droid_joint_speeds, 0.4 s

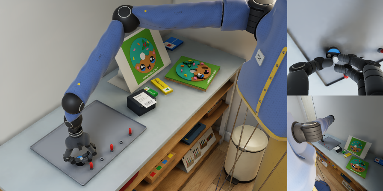R joints 89 19 -122 71 -60 10 -44, 884 -145 33, -3 0 -100, -99 -15 3, 6, tips 0 -17 158, 15 16 161, -15 8 158. Torso joints 855. Camera 851 949 1276, -18 -76 -63, -98 22 1

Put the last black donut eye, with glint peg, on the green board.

[0.06, 0.03, 0.03, 0.06, -0.05, 0.01, 0.02, 1.00, 0.000, -0.003, 0.003, 0.000, 0.000, 0.000, 0.000, 0.001, 0.003, 0.000]
